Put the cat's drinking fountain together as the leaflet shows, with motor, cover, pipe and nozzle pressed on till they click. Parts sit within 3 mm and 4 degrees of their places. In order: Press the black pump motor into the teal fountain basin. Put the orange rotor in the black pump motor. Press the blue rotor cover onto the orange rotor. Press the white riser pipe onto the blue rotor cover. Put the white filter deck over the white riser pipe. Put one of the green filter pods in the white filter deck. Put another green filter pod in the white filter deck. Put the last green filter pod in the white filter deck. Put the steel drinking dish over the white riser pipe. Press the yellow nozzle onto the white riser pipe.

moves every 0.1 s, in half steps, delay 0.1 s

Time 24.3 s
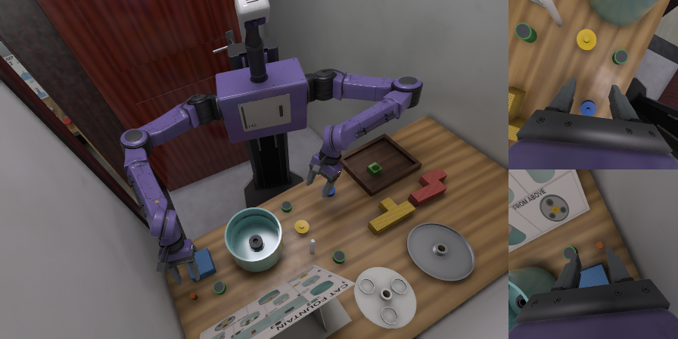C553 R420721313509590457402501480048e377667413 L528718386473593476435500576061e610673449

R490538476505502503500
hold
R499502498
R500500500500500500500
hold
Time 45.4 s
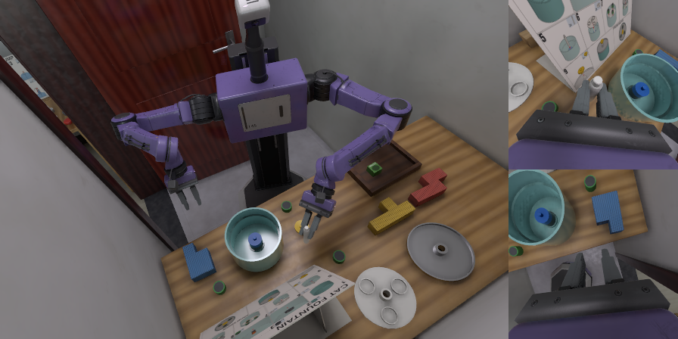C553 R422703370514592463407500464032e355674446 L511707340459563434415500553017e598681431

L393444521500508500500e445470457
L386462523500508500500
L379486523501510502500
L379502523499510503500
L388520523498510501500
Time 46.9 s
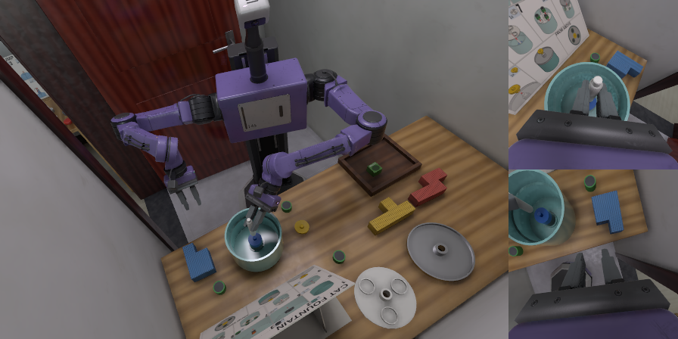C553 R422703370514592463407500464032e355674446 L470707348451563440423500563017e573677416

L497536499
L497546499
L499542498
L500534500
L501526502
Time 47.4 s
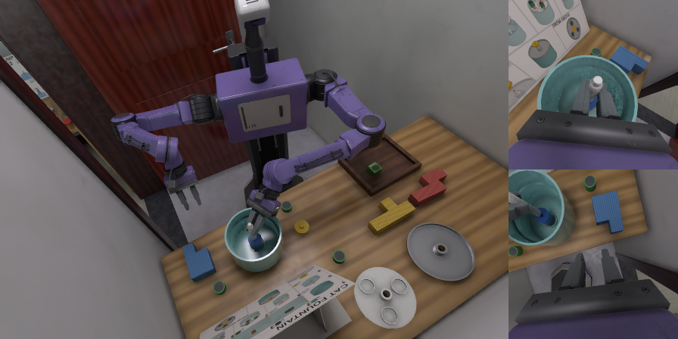C553 R422703370514592463407500464032e355674446 L469715348451563440423500563017e573680415

L501522502
L499524498
hold
hold
L500514500
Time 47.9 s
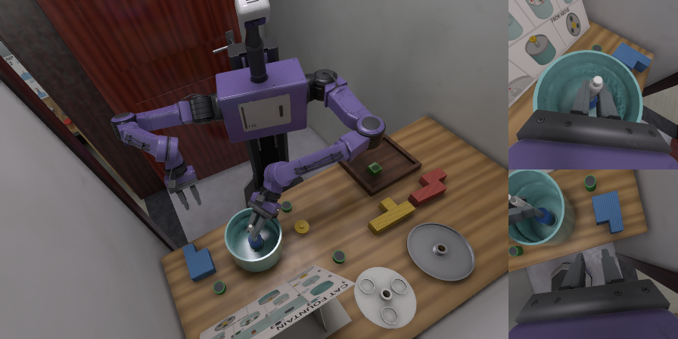C553 R422703371514592463407500464032e355674446 L470718348451563440423500563017e573682415

L500520500
L499528498
L499534498
L499536498
L499538498
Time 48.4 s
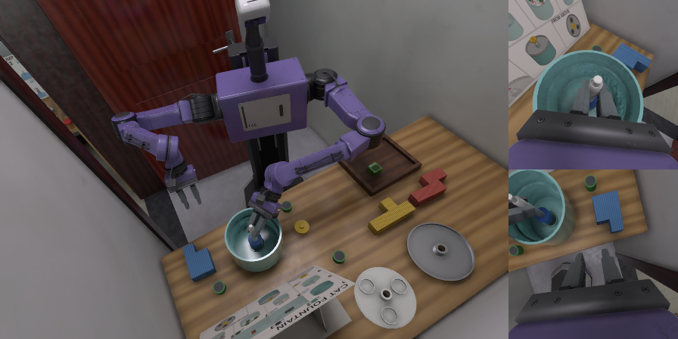C553 R422702371514592463407500464032e355674446 L470719348450562439423501563017e573683415

hold
hold
L499530498506500498500
L499520498
L499512498504500499500
L499506498
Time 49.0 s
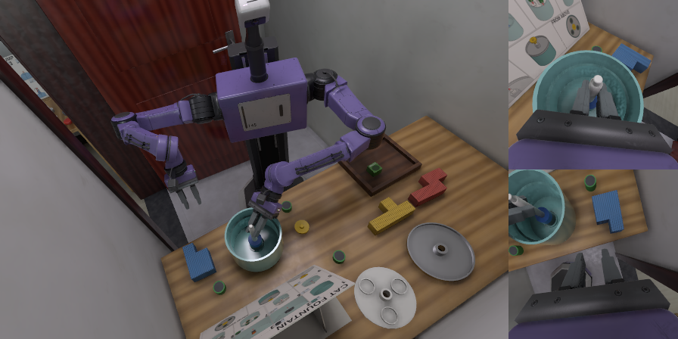C553 R422703371514592463407500464032e355674446 L470719348450561439423500563017e574683416

hold
hold
L500504500500500500522
hold
L499502498500500500500
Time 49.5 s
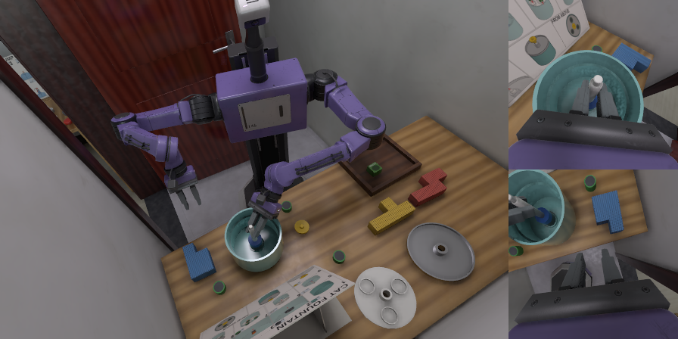C553 R422703371514592463407500464032e355674446 L470719348450562439423500563032e574683416

L500500500
hold
hold
hold
L508470512
L519440521
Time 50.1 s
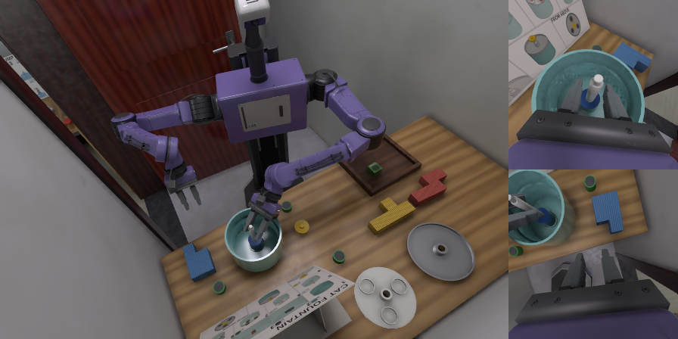C553 R422703370514592463407500464032e355674446 L470719348450562439423500563039e574683416

L536412529500496500500e534458516
L552408526502490499500e538454522
L577424505504482499500e546462527
L602448483504478499516
L616468464504474499500
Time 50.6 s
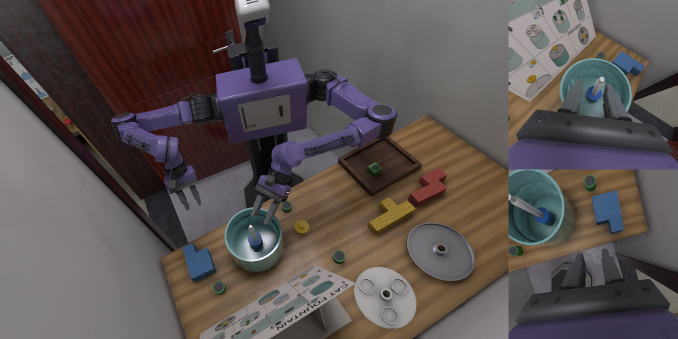C553 R422703371514592463407500464032e355674446 L481701352455562436418500557039e582675420

L622484455504474499500
L621492452504472499500
L620500450504472499500
L618504448504472499500
L619508446504472499500
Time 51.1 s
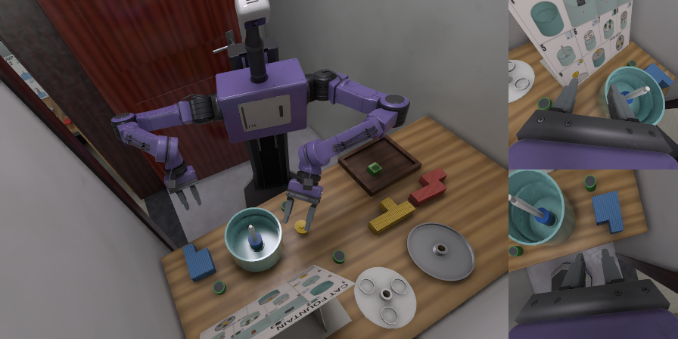C553 R422703370514592463407500464032e355674446 L509698342469565430408499539055e593672428

L619514444504472499500
L616518443504472499500
L612526444503472497500
L612530442503472497500
L609536441504474499500e502520499
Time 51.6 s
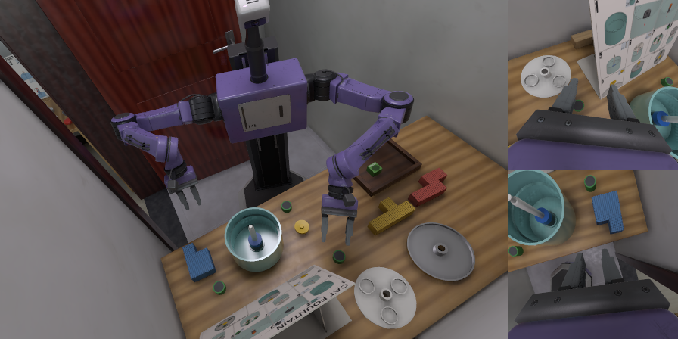C553 R422703370514592463407500464032e355674446 L536702329486567427402499518055e598673432

L605542440504474499500
L600552439504472499500
L594560439504472499500
L582570441504472499500
L568580443501474497500
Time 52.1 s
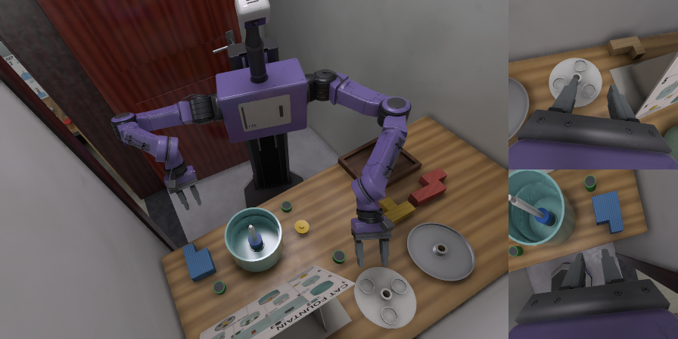C553 R422703370514592463407500464032e355674446 L559714315502570429400499496055e596678430

L550580451501476497500
L530572463501480497500
L512544477
L501518491
L499504498
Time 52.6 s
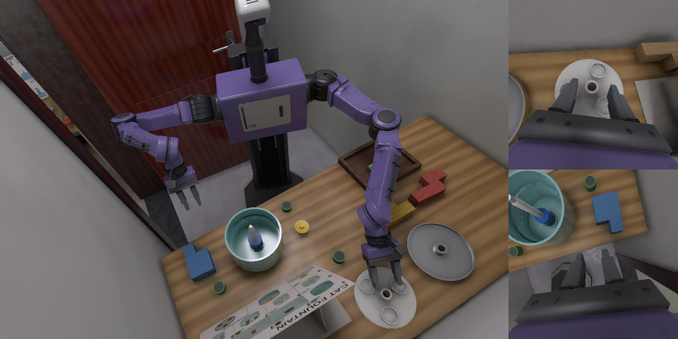C553 R422703370514592463407500464032e355674446 L569729306514571431402501481055e588684423

hold
hold
L500518492
L501536483
L502548480
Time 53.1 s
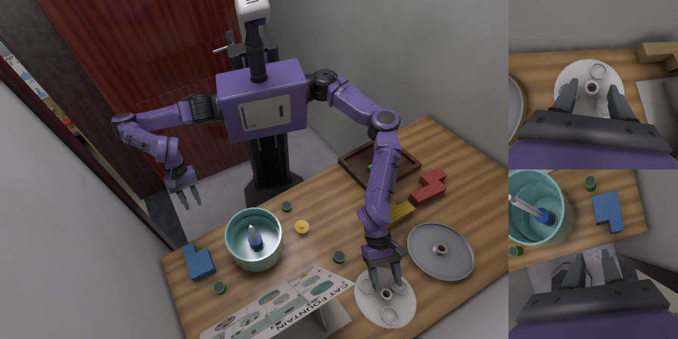C553 R422703370514592463407500464032e355674446 L569731305514571431402501481055e587684423

L504546480
L503538484
L503528489
hold
L499504498
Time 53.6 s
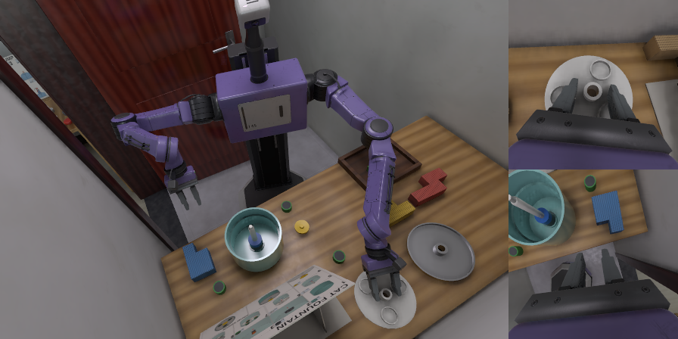C553 R422703370514592463407500464032e355674446 L569740301514571431402501481055e582689420

hold
hold
L500500500500500500469
hold
hold
hold
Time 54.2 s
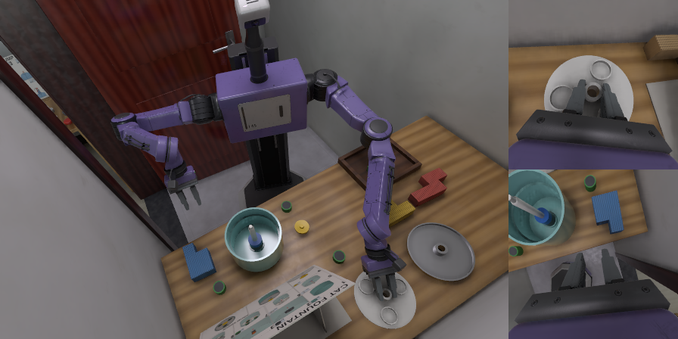C553 R422703370514592463407500464032e355674446 L569740301514571431402500481030e581690420

L503492510500502500500
L508480525500508500494
L513460548500516500500
L513446576501526502500
L505436595501532502500e600476586
L493432605501536502500e591480591
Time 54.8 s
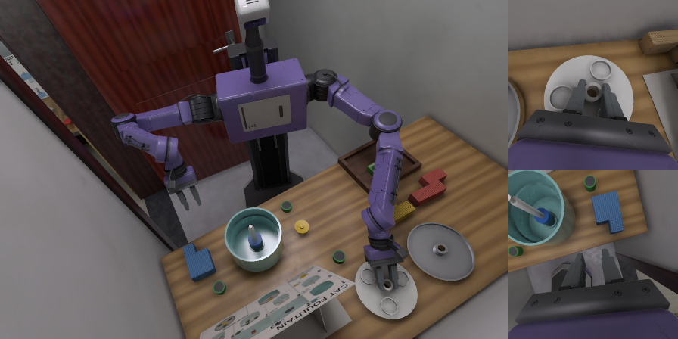C553 R422703370514592463407500464032e355674446 L571734308507571430401501490030e592686427

L476430604500536500500
L460430600500538500500
L446430596502538499500
L437432593503538501500
L427432588503536501500
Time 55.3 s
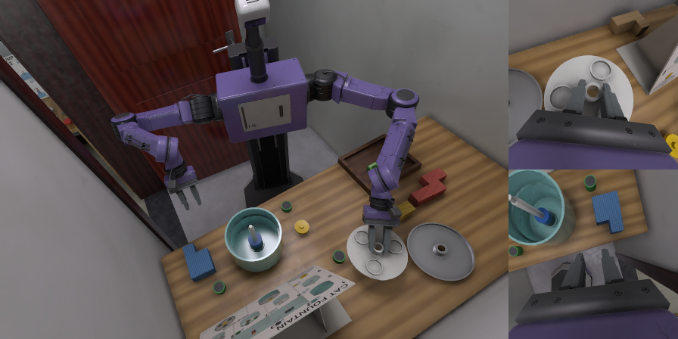C553 R422703370514592463407500464032e355674446 L565719332487571430402500518030e609681445

L419434582501536502500
L411438578500538500500
L405440572500538500500
L399442567500538500500
L393444561501538502500
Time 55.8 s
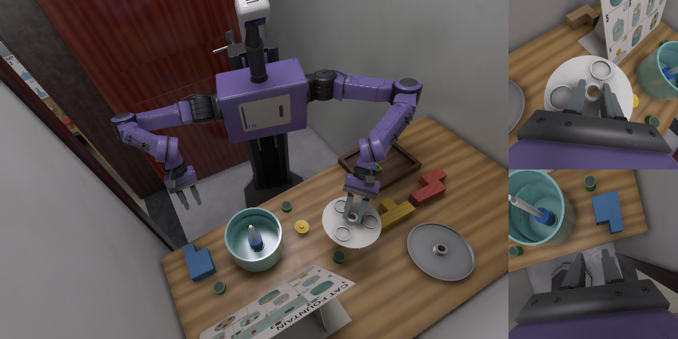C553 R422703370514592463407500464032e355674446 L547704350468571437411500546030e613677453

L388446556501538502500e485488471
L383450549500538500500
L381456541500536500500
L379460534500536500500
L376464524501536502500
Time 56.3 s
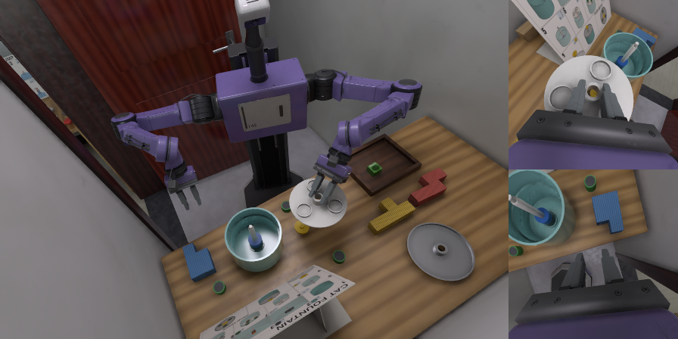C553 R422703370514592463407500464032e355674446 L521693363451571449428500570030e608673445

L373472515501536502500
L372480500501536502500
L374490487498536501500
L380500471498536501500
L389514453498536501500
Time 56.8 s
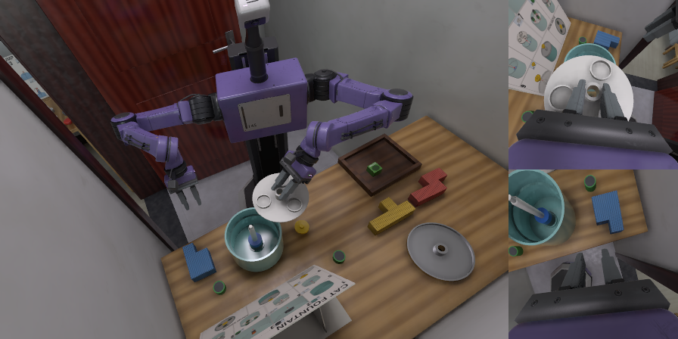C553 R422703370514592463407500464032e355674446 L492687365439571466451499587030e593669429

L403524438501534502500
L421534428499532503500
L444542436499526503500
L469546455498518501500
L489538478
